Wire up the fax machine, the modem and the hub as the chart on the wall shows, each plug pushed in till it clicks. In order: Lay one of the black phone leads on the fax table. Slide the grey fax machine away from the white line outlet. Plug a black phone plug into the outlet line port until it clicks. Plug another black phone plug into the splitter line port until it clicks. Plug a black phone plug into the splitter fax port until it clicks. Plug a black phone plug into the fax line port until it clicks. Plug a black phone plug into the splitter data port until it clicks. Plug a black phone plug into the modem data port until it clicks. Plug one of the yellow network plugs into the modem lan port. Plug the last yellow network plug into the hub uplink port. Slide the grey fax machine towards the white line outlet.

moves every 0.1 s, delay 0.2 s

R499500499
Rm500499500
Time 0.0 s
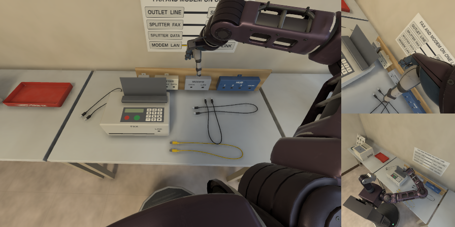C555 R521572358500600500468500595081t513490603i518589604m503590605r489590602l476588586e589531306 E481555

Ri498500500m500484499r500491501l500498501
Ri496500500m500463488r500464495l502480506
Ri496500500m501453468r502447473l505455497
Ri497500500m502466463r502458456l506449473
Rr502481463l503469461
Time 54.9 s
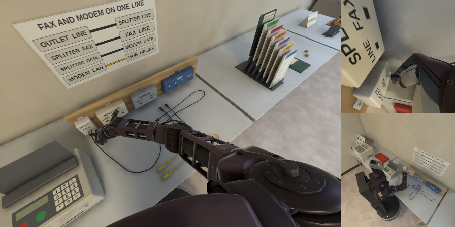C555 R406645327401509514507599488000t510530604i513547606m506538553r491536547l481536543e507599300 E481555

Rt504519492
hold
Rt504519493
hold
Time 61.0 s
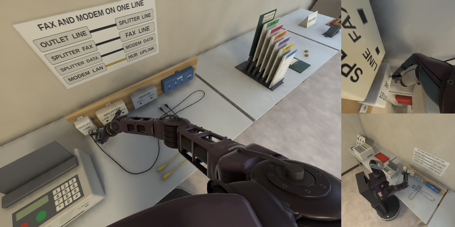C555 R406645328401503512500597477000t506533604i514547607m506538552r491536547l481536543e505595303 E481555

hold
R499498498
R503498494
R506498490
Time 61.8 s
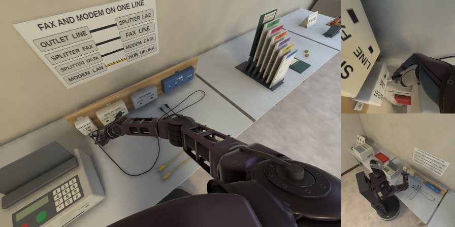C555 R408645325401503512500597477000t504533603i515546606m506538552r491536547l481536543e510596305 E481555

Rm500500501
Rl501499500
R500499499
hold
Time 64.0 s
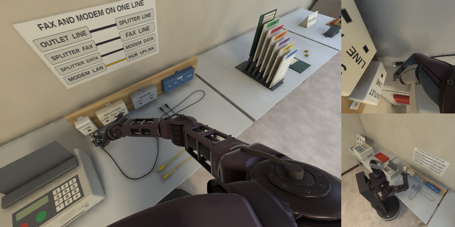C555 R409645324401503512500597477000t511535605i514543605m506536561r491534554l482533549e511596305 E481555

Rt501504499i500496499r500500498
Rt501503499i500497499r500501499l500501499
Ri501498499m500500501r500501500l500500501
Rt501504498i501497499
Rt501505498i501495498
Rt501504498i500496498
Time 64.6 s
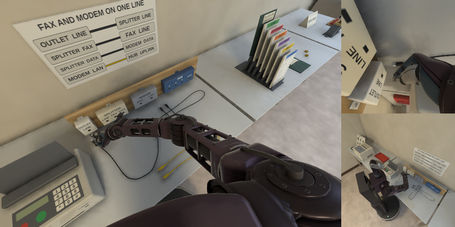C555 R409645324401503512500597477000t511534605i514543605m506536558r492534552l482533546e511596305 E481555

Rt501497499i500503500m500500501r500500501
Rt501488500i499512501m500500503r500500502l500500501
Rt501485500i499516500m500500503r500499503
Rr500500502l500500501
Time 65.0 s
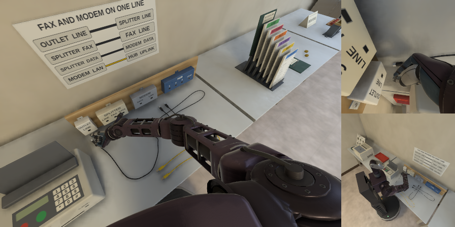C555 R409645324401503512500597477000t512533604i514545605m506536559r492534553l482533548e511596305 E481555

Rt500494500l500500501
Ri499502500r500500501l500500501
Rl500500501
R501499497501499500500
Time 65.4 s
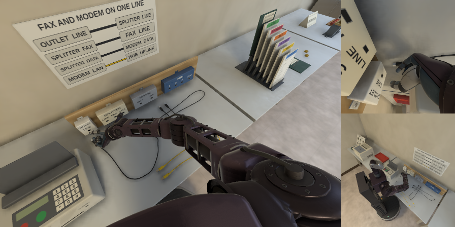C555 R409645324401503512500597477016t512520604i513559605m506536562r492534555l482533549e511596305 E481555

R504497494502499499500t500501500i500499500e508509495
R509491495505498497500e515516492
R517483498509498494500e522520489
R524476503513497493500e526517492
R530472508515496491500e527510498
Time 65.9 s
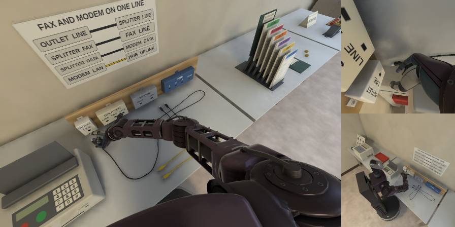C555 R410644322401504511501598479015t512520604i513559605m506536562r492534556l482533550e514599304 E481555

R531472513517495490500e525503504
R530474515518495489500e521500506
R527478516518495489500e518496508
R525482515518494489500e515496507
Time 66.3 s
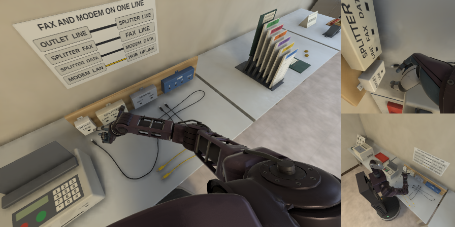C555 R420634325401513507513599498015t512520604i513559605m506536562r492534556l482533550e524603303 E481555

R524486516518494489500e513498504
R523489515518494489500e511502499
R523492515518494489500e512500501
R522494515518494490500e513495506
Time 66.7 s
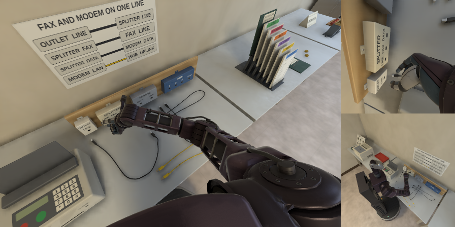C555 R430628331404526505526594522015t512520604i513559605m506536562r492534556l482533550e530602305 E481555

R522496516518495490500
R521498515518495489500
R521499515518495489500
R521502515517494489500
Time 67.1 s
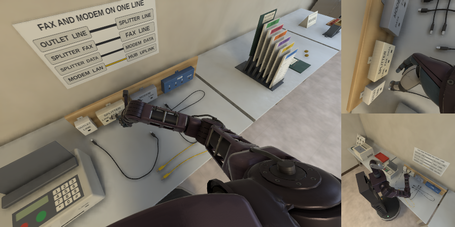C555 R439626337408538505536582545015t512520604i513559605m506536562r492534556l482533550e535601306 E481555

R521504516518494489500
R522506517518494489500
R521508517518495489500e516494504
R522511516518495489500e516494503
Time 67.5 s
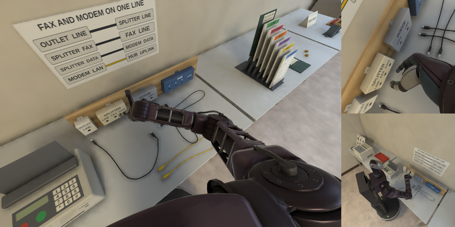C555 R448627343413549509542564565015t512520604i513559605m506536562r492534556l482533550e540599309 E481555

R522514517518495489500
R523517517518495489500
R524521518518495489500
R525526519518494489500
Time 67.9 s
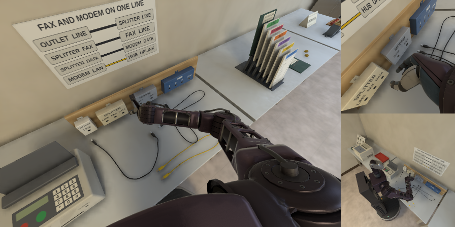C555 R457631350420558516545540580015t512520604i513559605m506536562r492534556l482533550e546597310 E481555

R524528518516495490500
R520526515514496491500e508504495
R514520510511497493500e504503497
R508512506508497495500
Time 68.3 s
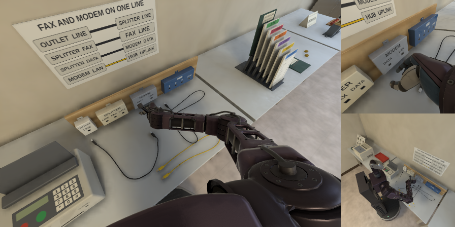C555 R465639357427564523543517589015t512520604i513559605m506536562r492534556l482533550e551598308 E481555

R503506502505498497500
hold
hold
hold
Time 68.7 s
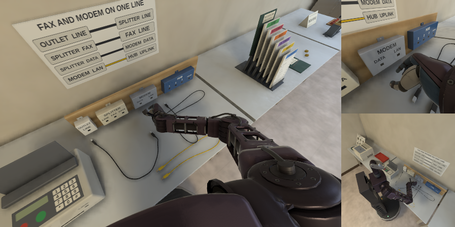C555 R470646361431567529539501592015t512520604i513559605m506536562r492534556l482533550e553599307 E481555

B499502503
B495508514
R499499499 B488518532
B481528549
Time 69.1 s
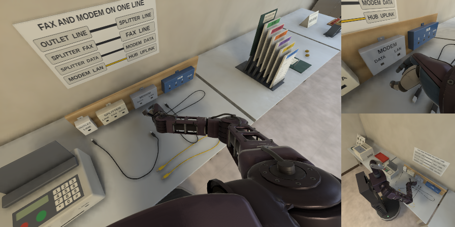C555 R470646361431567529539500592015t512520604i513559605m506536562r492534556l482533550e553599306 E481555

B476536561
B474538566
B474536563
B478532555
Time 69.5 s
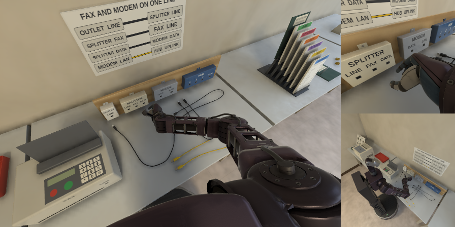C555 R470646360431567529539500592015t512520604i513559605m506536562r492534556l482533550e556599307 E481555

B484524541
B492513523
hold
hold
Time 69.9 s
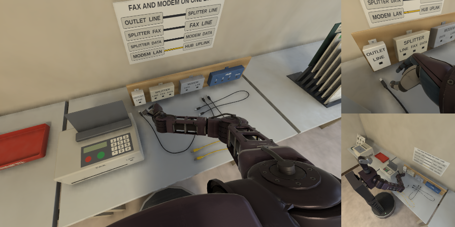C555 R471646361432567529539500592015t512520604i513559605m506536562r492534556l482533550e555599308 E481555

hold
R499499499501500500500
R498499498
hold
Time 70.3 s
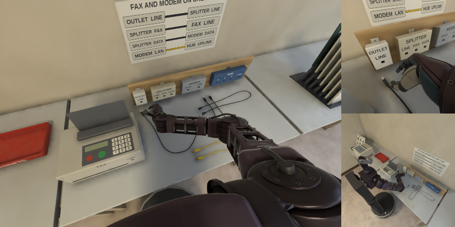C555 R470646361431567529539501592015t512520604i513559605m506536562r492534556l482533550e552599306 E481555

hold
R496502501
R492504502
R486508504
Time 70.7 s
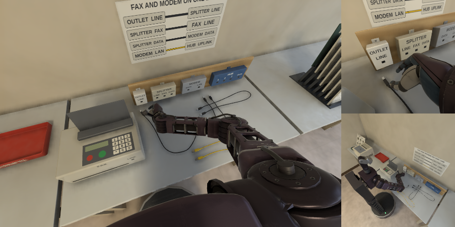C555 R470646361431566530539500592015t512520604i513559605m506536562r492534556l482533550e552599306 E481555

R483511505500501500500
R482514506
R483515505
R487515503500501499500
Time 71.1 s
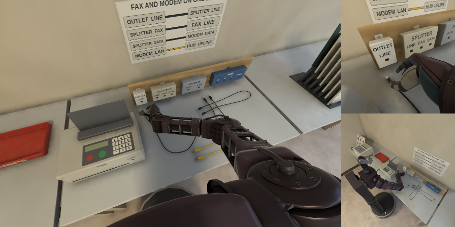C555 R465649363431566530540500592015t512520604i513559605m506536562r492534556l482533550e547601306 E481555

R491513502
R495511501
R497508500
R499505499500500500500
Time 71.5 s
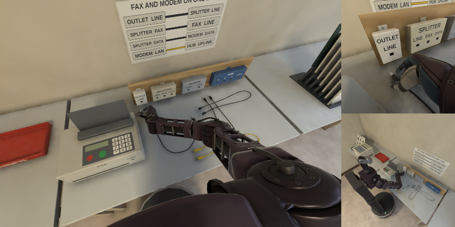C555 R461655364432567531541500591015t512520604i513559605m506536562r492534556l482533550e539603305 E481555

R499503499
hold
hold
Ri500499500
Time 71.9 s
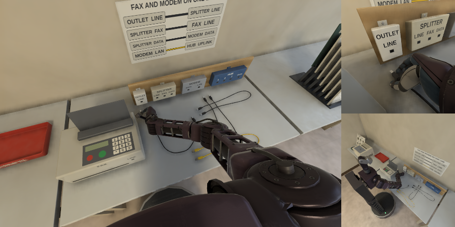C555 R461657365432567530541500591015t513520604i513559605m506536562r492534556l482533550e538604304 E481555

Rt500505499i500494499r500500499
Rt500509499i501490498m500500497r500500497l501500498
Rt501514497i502486496
Rt501514496i502487496m500500497r500500497l501500498
Rt501509497i501492497m500500497l500500498
Rt501506499i501494499r500500498l500500498
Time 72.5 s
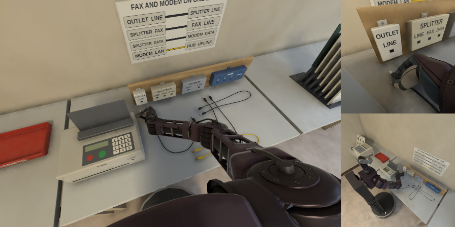C555 R461657365432567530541500591002t513528603i514550603m506536560r492534553l482533548e538604304 E481555

Rm500500497r500500498l500500498
Rt501507498i501493498r500500498
Rt500504499i500496499m500500498r500500498l500501498
Rm500501498r500501498
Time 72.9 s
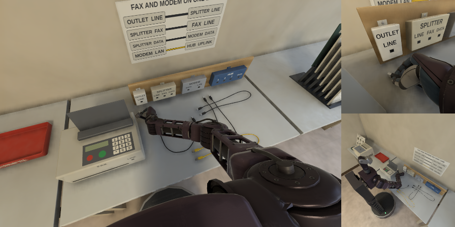C555 R461657365432567530541500591000t513530603i514549604m506537556r492534551l482533546e537604304 E481555

hold
R499499499l500501499
R500494498499501501500
R501486496498501503500r500501499e509495505
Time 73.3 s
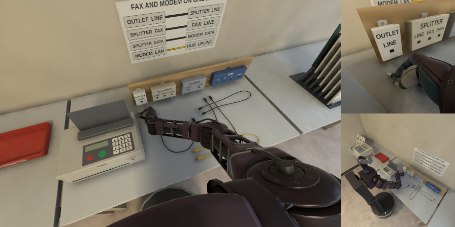C555 R461657365432567530541500591001t513530603i513549604m506537554r492534549l482534544e537604304 E481555

R503476490496502504500e518493507
R506467484495503506500e524493506
R509461475493505508500t501505499i501494499r499501500e530495502
R512457469491506511500t501507498i501493498r499501499e532495499
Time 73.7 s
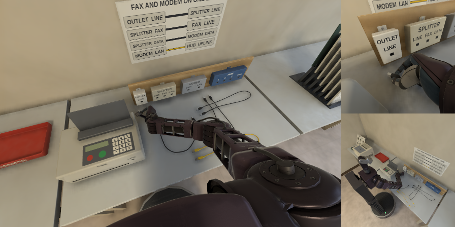C555 R461652363430565530542503591001t513529603i513549604m506538554r492535548l482535543e541602305 E481555

R514458465489506513500t501509498i501491497m500500499e531496496
R513462465487507514500t501511497i502489496e527502489
R512469469487507515500t501512496i502488495e521508483
R510475474487508515500t502514495i503486494e516513479
